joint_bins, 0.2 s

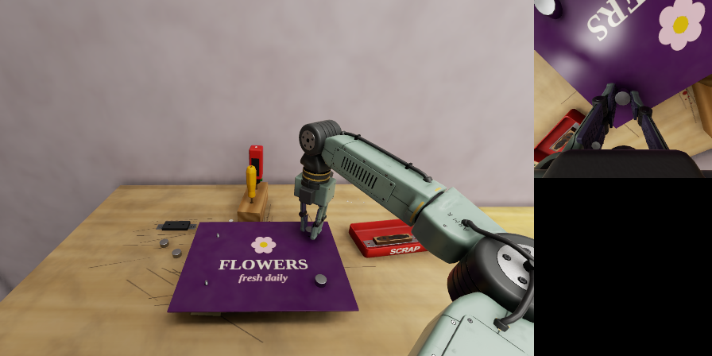R joints 60 104 -80 89 104 -100 -110, 749 -122 93, 0 0 -100, 61 79 0, 23. Torso joints 618. Base. Camera 247 -1 514, 88 -1 -48, -1 -100 0

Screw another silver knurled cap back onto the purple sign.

128 127 127 129 127 129 128 26 128 128 128 128
